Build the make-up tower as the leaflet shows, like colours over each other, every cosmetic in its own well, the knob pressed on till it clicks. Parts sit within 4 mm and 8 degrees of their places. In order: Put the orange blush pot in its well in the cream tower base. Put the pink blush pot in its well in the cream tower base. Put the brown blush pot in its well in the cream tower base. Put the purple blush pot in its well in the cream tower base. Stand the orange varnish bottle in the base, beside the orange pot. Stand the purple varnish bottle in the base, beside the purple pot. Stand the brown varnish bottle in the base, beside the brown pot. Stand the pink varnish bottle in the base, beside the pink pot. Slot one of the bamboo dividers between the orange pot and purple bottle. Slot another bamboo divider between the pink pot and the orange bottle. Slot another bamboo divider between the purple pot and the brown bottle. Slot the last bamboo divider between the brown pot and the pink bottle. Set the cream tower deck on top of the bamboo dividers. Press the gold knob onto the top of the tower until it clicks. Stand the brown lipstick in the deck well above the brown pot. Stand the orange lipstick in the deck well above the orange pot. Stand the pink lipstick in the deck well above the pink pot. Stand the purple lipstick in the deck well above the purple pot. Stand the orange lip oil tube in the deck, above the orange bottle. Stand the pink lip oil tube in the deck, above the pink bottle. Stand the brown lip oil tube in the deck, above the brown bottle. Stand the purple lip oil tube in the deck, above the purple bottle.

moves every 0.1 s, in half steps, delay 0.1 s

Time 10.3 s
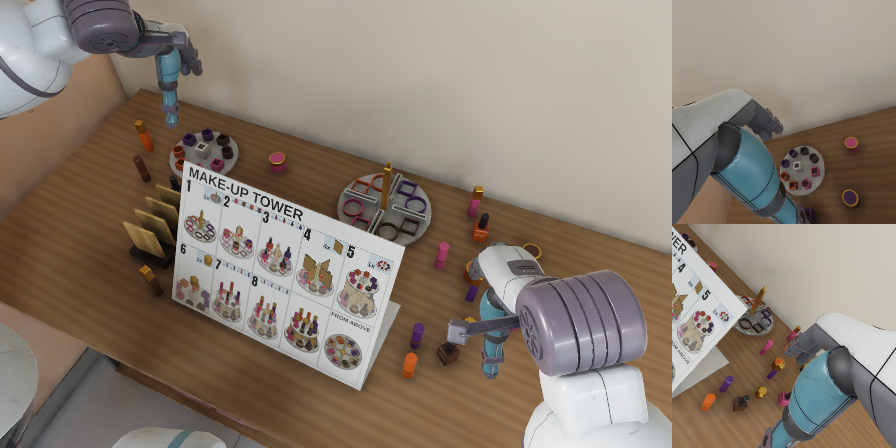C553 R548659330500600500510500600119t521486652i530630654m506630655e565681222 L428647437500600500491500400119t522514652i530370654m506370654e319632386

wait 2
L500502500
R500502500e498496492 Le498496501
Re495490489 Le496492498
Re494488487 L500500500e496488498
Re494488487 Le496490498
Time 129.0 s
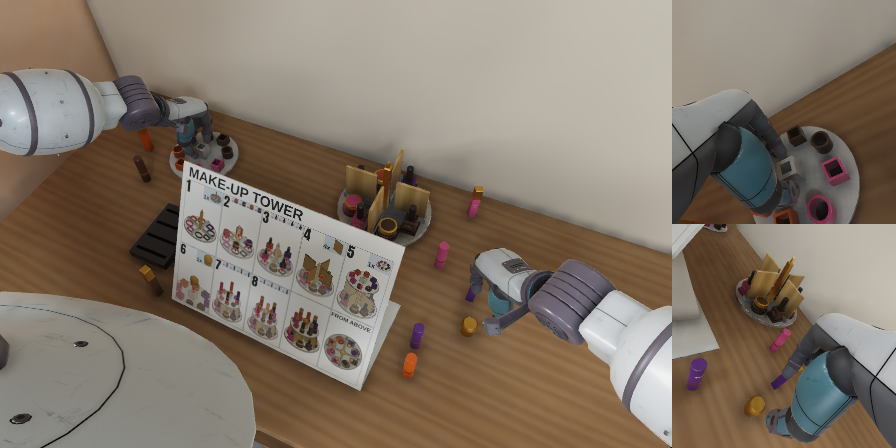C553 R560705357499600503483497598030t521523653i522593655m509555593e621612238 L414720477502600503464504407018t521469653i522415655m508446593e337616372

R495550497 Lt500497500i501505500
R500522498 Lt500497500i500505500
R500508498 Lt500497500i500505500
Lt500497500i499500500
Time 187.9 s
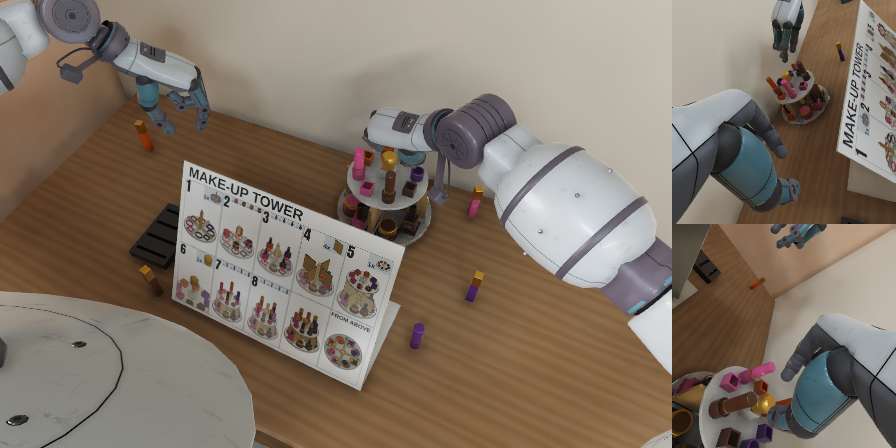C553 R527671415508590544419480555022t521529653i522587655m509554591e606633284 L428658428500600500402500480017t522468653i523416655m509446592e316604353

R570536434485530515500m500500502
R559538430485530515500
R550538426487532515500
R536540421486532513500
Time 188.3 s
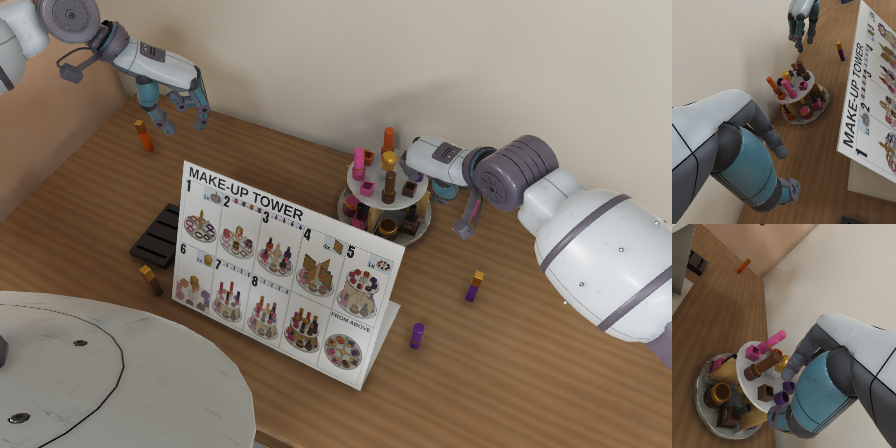C553 R540678401505594533435478573022t521528653i522587655m509554593e613637267 L428658428500600500402500480017t522468653i523416655m509446592e316604353

R523540417484532514500
R510540412484532514500e516506431
R497540411484532512500
R484538407484530510500
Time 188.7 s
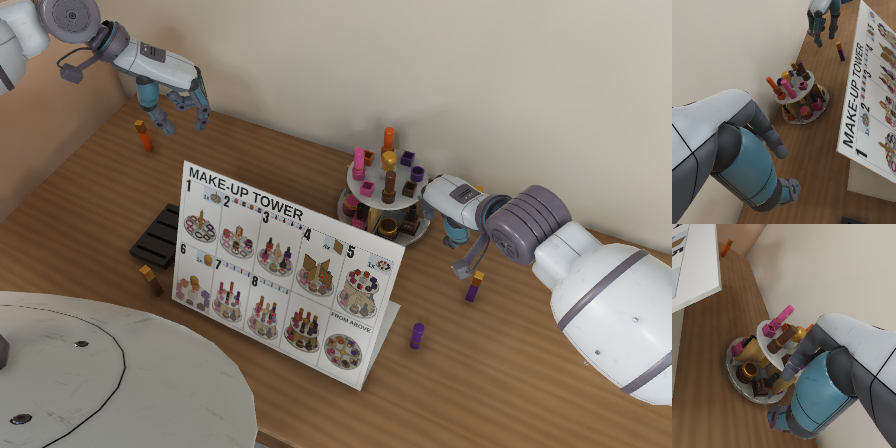C553 R542688380502598521458482589022t521528653i522587655m509554593e616639252 L428658428500600500402500480017t522468653i523416655m509446592e316605353

R476536407486530509500
R472538406485530507500
R470540406485530507500e499514459
R471542412485528505500e499512465
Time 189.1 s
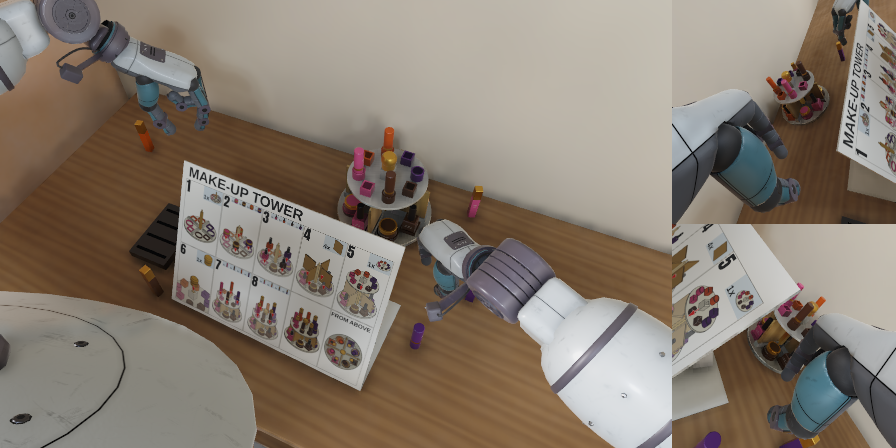C553 R537695363500599513476488596022t521528653i522587655m509554593e617642241 L428658428500600500402500480017t522468653i523416655m509446592e316604353

R475542421487526505500e498514472
R480538445488518503500
R489532468492510502500
R496516489496504501500
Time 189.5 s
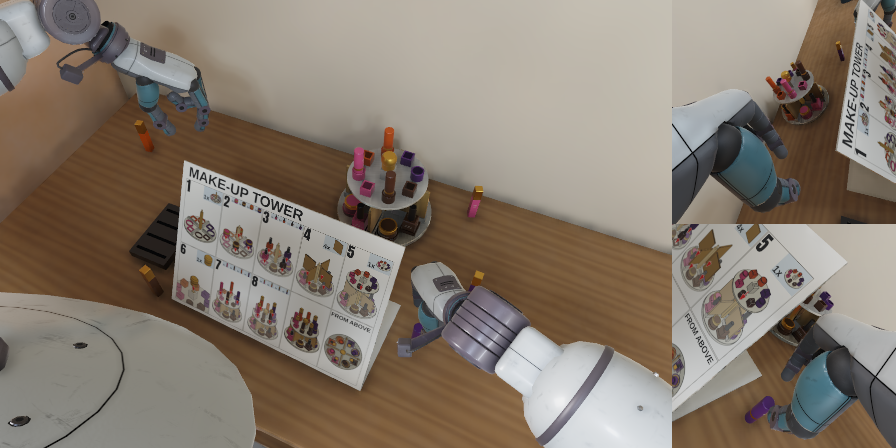C553 R533703350499600505490495599022t521528653i522587655m509554593e617645237 L428658428500600500402500480017t522468653i523416655m509446592e316605353

R499508496
hold
hold
R500504500500506500500 L492506510500494500500t500501500i500499500
R500512502500512500500t500502500i500497500 L480514523500486500500
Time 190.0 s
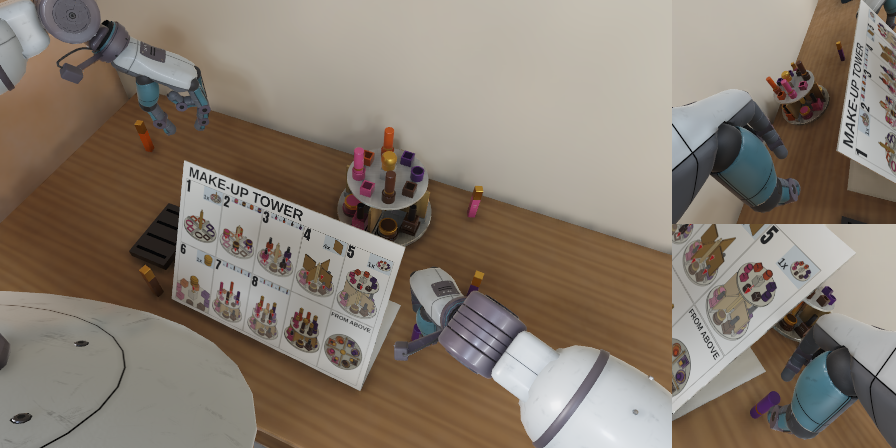C553 R533703350499600505491495599022t521528653i522587655m509554593e616646237 L428658428500600500402500480017t522468653i523416655m509446592e316605353

R498524502500514500500t500505500i501494500 L467526538502476500500
R498532502500510498500 L457532548502470500500
R498536500500506498500t500504500i501494500 L450536556502466500500
R500534500t500504500i501494500 L449538558502464500500
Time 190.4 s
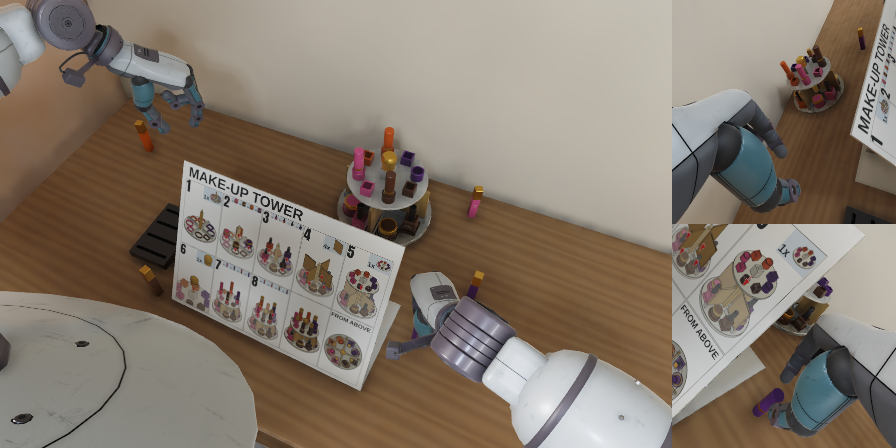C553 R533708351500600505499495600015t522533653i523582655m509554593e615650238 L421663436500600500407500463018t522469653i523415655m509445593e314607351

R502522500 L449540558504462499500
Rt500504500i501494500 L447538558504462499500e489502488
Rt500504500i500495500 L447538558504462499500
Rt500504500i500495500 L447538558504462499500
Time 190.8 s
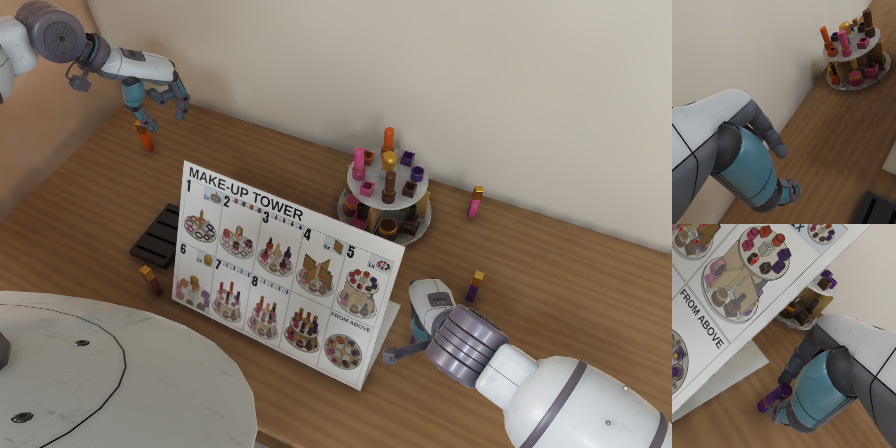C553 R533712350500600505500495600007t522537653i524575655m509554593e615651238 L409672449501600501422502438018t522469653i523415655m509445593e313608349

Rt500502499i500497499 L449540558504462499500
Rt501509498i502490497m500500497 L449538560504462499500
Rt501515495i502484494m500499496 L449538560504462499500
R500498502t502517495i503483494 L447538560504462499500
